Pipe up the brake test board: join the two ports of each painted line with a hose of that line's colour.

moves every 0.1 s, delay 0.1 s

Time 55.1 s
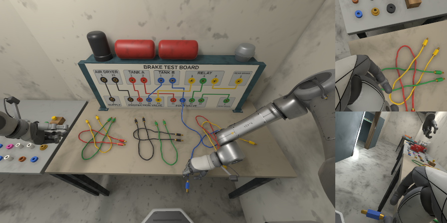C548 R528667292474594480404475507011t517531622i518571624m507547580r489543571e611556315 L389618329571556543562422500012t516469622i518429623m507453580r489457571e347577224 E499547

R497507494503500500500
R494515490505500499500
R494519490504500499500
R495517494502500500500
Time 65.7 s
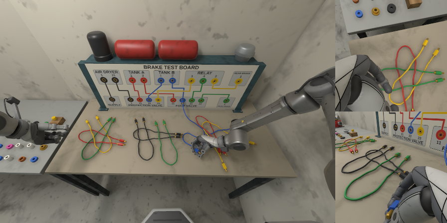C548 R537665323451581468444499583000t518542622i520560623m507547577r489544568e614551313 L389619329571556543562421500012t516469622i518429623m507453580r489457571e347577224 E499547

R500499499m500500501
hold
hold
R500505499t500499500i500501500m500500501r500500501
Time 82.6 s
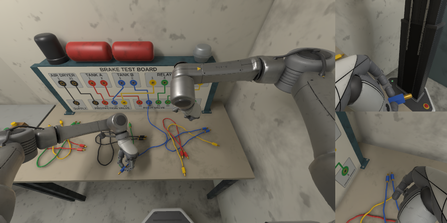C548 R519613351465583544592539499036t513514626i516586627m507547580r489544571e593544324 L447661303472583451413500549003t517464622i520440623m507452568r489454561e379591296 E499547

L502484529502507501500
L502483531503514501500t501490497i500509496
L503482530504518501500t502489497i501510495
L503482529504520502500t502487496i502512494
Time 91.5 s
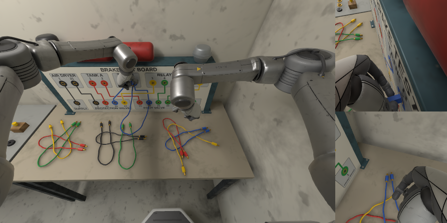C548 R519613351465583544592539499036t513514626i516586627m507547580r489544571e593545326 L450611406537582544590457505001t517463623i519439623m507452568r489454561e400537324 E499547

Lt505466481
Lt505466481
Lt505465481
Lt505465481
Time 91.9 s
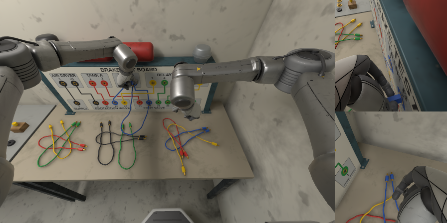C548 R519614352465583544592539499036t513514626i516586627m507547580r489544571e593545326 L450611406537582544590457505001t517463623i519439623m507452568r489454561e400537324 E499547

Lt505466481
Lt505466481
Lt505466481
Lt505465481
L499499505t505465481
L499499499t504470484i507528480
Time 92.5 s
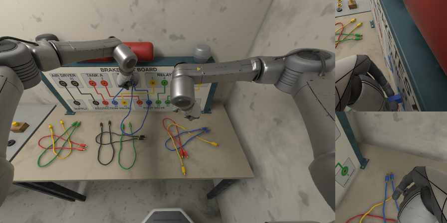C548 R519614352465583544592539499036t513514626i516586627m507547580r489544571e593545326 L450611406537582544590457504001t517462623i519439623m507452568r489454561e400537324 E499547

L499499498t501487495i502513493
Lt500501500i500499500
hold
hold
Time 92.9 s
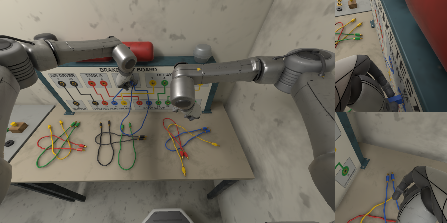C548 R519614351465583544592539499036t513514626i516586627m507547580r489544571e593544324 L450610404537582545590457505003t517464623i519439624m507452568r489454561e399536322 E499547

Lt500501500i500499500
Lt500502500i500498500
Lt499506500i499492500m500501502r500501502
Lt499506499m500501506r500501505
Lt499503499m500502508r500503507
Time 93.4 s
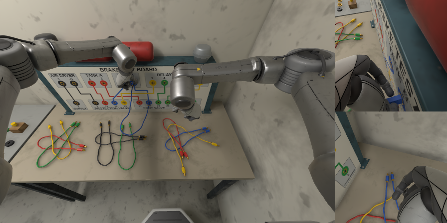C548 R519614350465583544592539499036t513514626i516586627m507547580r489544571e593544324 L450611404536582545590457505010t517468623i518433624m507452569r489454562e399536321 E499547

Lt500499500i500499500m499500507r500502507
Lm499500505r500501505
Lt500498500m500499504r500500503
hold
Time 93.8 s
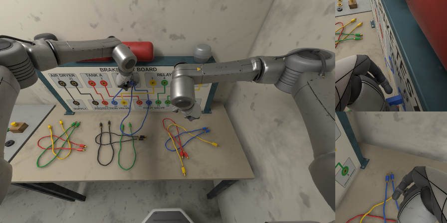C548 R519614350465583544592539499036t513514626i516586627m507547580r489544571e593544324 L450611404536582545590457505011t516469622i518430624m507453578r489457570e399536321 E499547

Lr500500501
L500498498t500499500i500501500
R500491499 L497492493
R500481499 L494484486t501491498i501509497m500500498r500500499
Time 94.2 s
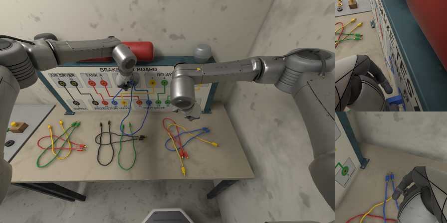C548 R519614350465583544592539499036t513514626i516586627m507547580r489544571e593544324 L450610403536582545590457505010t517468622i518431624m507453580r489457571e399536321 E499547

R500467499 L496485476500503500500t500498500i500502500m499500500r500499500
R500457499 L501492467500508501500t501494498i501505498m500500499r500500499
R501451499 L506499468499513502500t499502501i499497502m500500501r500500501
R501451500e500462494 L508502473499517503500m500500501
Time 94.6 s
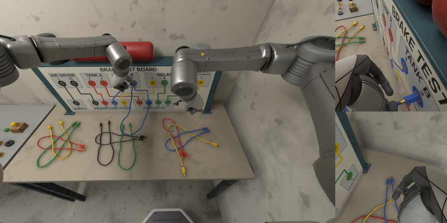C548 R519597350465583544592539499036t513514626i516586627m507547580r489544571e594534323 L449606392540582542591458496002t518462621i519436622m507453579r489457571e391531316 E499547

R501451501e500458492 L510505477499519503500
R501451500e500459490 L511505478500520503500
R500459499500499500500e499465490 L513505478500520503500
R500470499e499474492 L515505477501519503500
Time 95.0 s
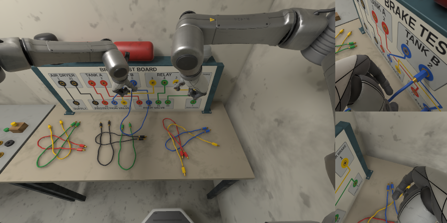C548 R519579351465583544592539499036t513514626i516586627m507547580r489544571e594521320 L453608384545584531589462474006t517465622i518433624m507453580r489457572e387531314 E499547

R500483499e499487496 L518507477501519503500
L519508478501520503500
L520508478501520503500
L520509478501519503500
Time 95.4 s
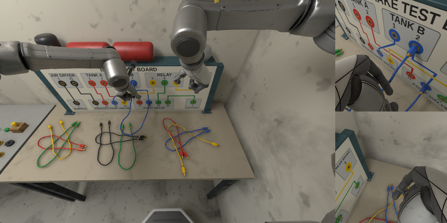C548 R519573351465583544592539500036t513514626i516586627m507547580r489544571e594513318 L461612373548586518578467447006t517465622i518433624m507453580r489457572e385531313 E499547

L521509478502519502500
R501499498 L522509477502519502500e504501503
L524510477502519502500
L525510478502520502500
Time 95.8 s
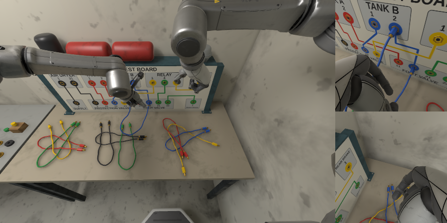C548 R519573351465583544592539500036t513514626i516586627m507547580r489544571e594513318 L470616364549587507561471426006t517465622i518433624m507453580r489457572e387531314 E499547

L525512479502520502500
L525513479502519502500
L526513479502519501500
L526513479503519501500
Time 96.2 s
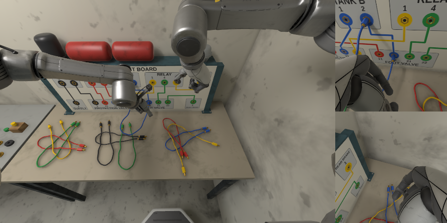C548 R519573351465583544592539500036t513514626i516586627m507547580r489544571e594513317 L480621355547588496539475411006t517465622i518433624m507453580r489457572e390534317 E499547

L526513480503519501500
L526514480503519501500
L526514481503520500500
L526514482503520500500
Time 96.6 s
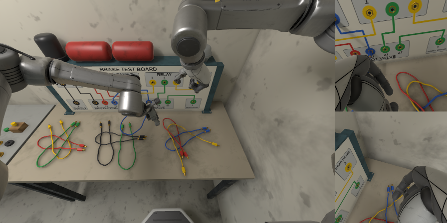C548 R519573351465583544592539500036t513514626i516586627m507547580r489544571e594513318 L489627348543589488517479404006t517465622i518433624m507453580r489457572e394537319 E499547

L526515482503519500500e518509510
L525515482503519500500
L525515483503519499500
L524516484503519499500
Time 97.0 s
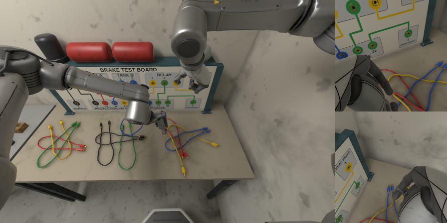C548 R519574351465583544592539500036t513514626i516586627m507547580r489544571e594513318 L501635339538590480486484402006t517465622i518433624m507453580r489457572e402543324 E499547

L523516484503519499500
L522516485503519499500
L522516486503519499500
L521516487503519498500
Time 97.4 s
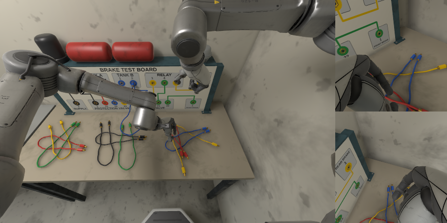C548 R519574351465583544592539500036t513514626i516586627m507547580r489544571e594513318 L509641334533591474462488408006t517465622i518433624m507453580r489457572e408546326 E499547

L520516487503519498500
L518516488503519498500e530496509
L517517490503519498500
L515516491503519498500
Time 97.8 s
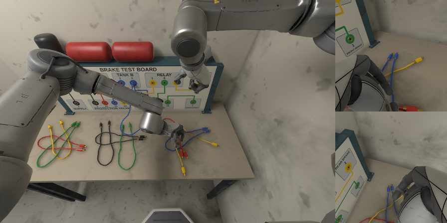C548 R519573351465583544592539500036t513514626i516586627m507547580r489544571e594513318 L518649328527591469436493424006t517465622i518433624m507453580r489457572e422546330 E499547

L514516492502519498500
L512516492502519498500
L511516493502519497500
L508516494502519497500
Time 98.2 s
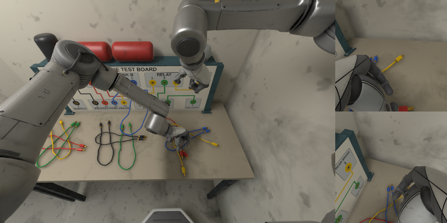C548 R519573351465583544592539500036t513514626i516586627m507547580r489544571e594513317 L522655326521591465419497442006t517465622i518433624m507453580r489457572e434543331 E499547

L506517496501514498500
L504518496501508499500
L502513497
L500506498
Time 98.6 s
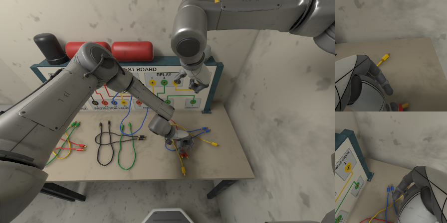C548 R519573351464583544592539500036t513514626i516586627m507547580r489544571e594513318 L525662324518591463410500457006t517465622i518433624m507453580r489457572e447544331 E499547

hold
L499499499
hold
hold
hold
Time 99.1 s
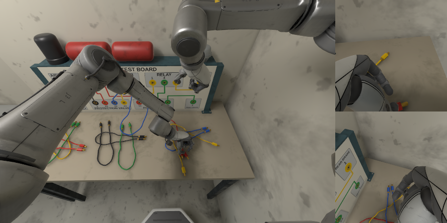C548 R519573351464583544592539500036t513514626i516586627m507547580r489544571e594513318 L525663324518591463410500456006t517465622i518433624m507453580r489457572e447546331 E499547

R498499499 L498499499
hold
hold
hold
L505513488
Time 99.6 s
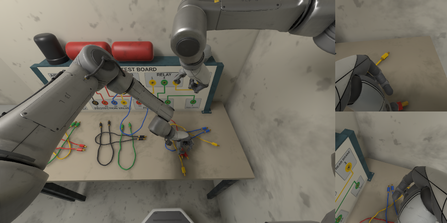C548 R519573351465583544592539500036t513514626i516586627m507547580r489544571e594513318 L524663324518591463410500456006t517465622i518433624m507453580r489457572e447546331 E499547

L509526478
L508527481
L503518492500500500500
L500509498
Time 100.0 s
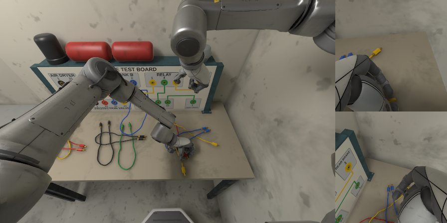C548 R519573351464583544592539500036t513514626i516586627m507547580r489544571e594513318 L527671319518591463410500457006t517465622i518433624m507453580r489457572e447555331 E499547

hold
Lt500499500i500501500
Lt501495500i501505500
hold
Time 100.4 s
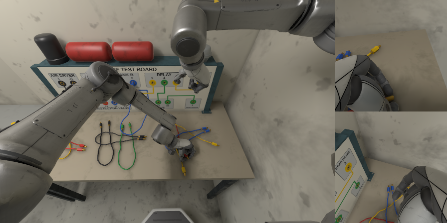C548 R519573351464583544592539500036t513514626i516586627m507547580r489544571e594513318 L527673319518591463410500457006t517465622i518433623m507453580r489457572e447557331 E499547

hold
Lt501496500i500504500
Li500504501
L499501499t501496501i500501501
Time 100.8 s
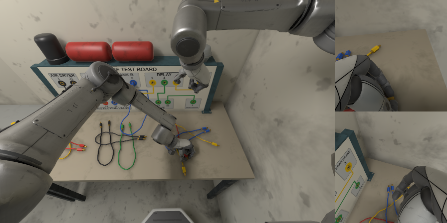C548 R519573351465583544592539500036t513514626i516586627m507547580r489544571e594513318 L527673318517591463410500457000t518461622i519439623m507453580r489457572e447557331 E499547

Lt500497499i500503499r500500499
Lt501491497i501508496m500500497r500500497
Lt501486494i502514492
L499500499t502485494i503514493m500500496r500500497
